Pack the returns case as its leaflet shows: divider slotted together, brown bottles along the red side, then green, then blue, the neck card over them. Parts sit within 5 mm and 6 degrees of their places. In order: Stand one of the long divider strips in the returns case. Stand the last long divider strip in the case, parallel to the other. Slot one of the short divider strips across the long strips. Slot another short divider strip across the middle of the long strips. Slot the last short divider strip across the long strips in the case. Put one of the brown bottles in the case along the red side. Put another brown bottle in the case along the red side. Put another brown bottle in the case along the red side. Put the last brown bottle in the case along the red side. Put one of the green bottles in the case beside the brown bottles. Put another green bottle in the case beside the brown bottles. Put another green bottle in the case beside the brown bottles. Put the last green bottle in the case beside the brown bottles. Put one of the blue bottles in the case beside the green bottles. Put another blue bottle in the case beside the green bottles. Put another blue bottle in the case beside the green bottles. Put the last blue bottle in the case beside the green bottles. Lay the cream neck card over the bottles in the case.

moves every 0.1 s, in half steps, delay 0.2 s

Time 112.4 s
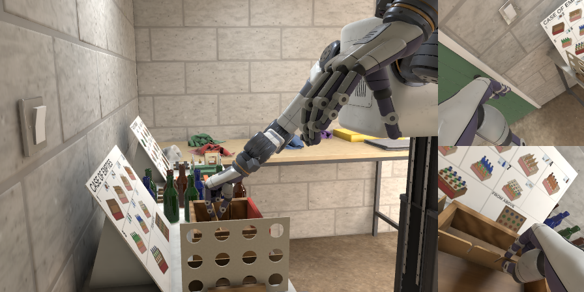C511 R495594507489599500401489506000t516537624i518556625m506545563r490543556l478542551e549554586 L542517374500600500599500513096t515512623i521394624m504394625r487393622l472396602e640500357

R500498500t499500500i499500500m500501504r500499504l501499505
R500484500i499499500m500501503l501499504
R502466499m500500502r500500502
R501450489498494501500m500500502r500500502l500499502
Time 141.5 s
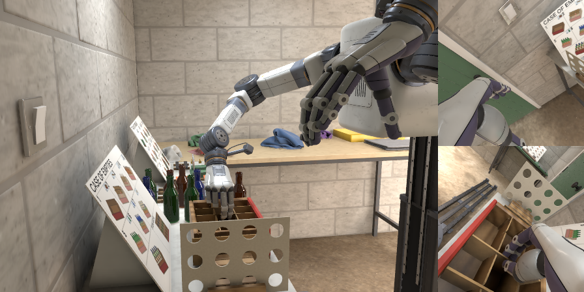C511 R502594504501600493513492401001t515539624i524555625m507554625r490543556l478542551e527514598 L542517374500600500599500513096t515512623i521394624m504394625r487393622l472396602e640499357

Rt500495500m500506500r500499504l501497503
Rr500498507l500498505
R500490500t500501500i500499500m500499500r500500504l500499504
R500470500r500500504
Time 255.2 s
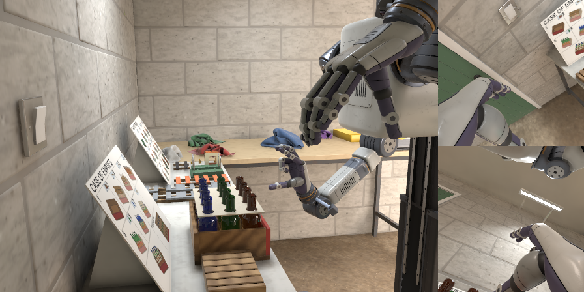C511 R540567525411476461522403508096t515488623i524605624m506606625r490541565l478541558e635557574 L542517374500600500599500513096t515512623i521394624m504394625r487393622l472396602e640499357

R500500500
hold
hold
hold
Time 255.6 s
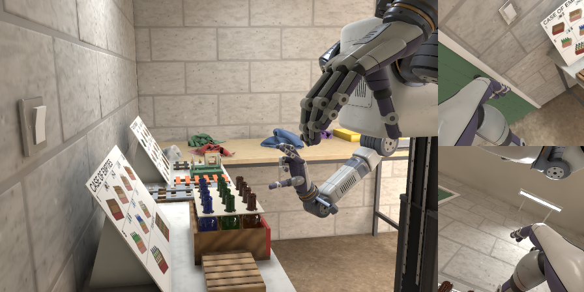C511 R540567525411476461522403509096t515488623i524605624m506606625r490540566l479539560e635557574 L542517374500600500599500513096t515512623i521394624m504394625r487393622l472396602e640499357

hold
hold
hold
hold
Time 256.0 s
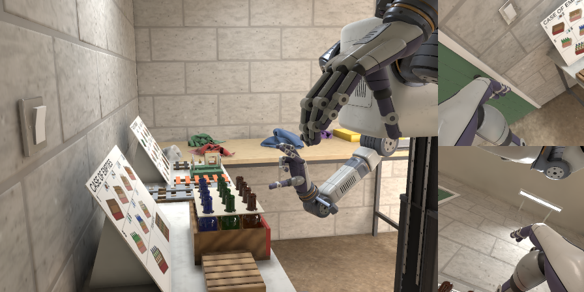C511 R540567525411476461522403509096t515488623i524605624m506606625r490540566l479539560e635557574 L542517374500600500599500513096t515512623i521394624m504394625r487393622l472396602e640499357

hold
hold
hold
hold
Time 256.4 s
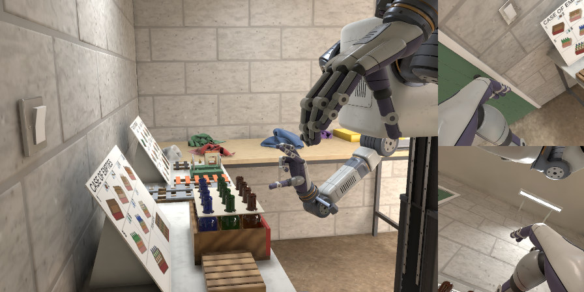C511 R540567525411476461522403509096t515488623i524605624m506606625r490540566l479539560e635557574 L542517374500600500599500513096t515512623i521394624m504394625r487393622l472396602e640499357

done
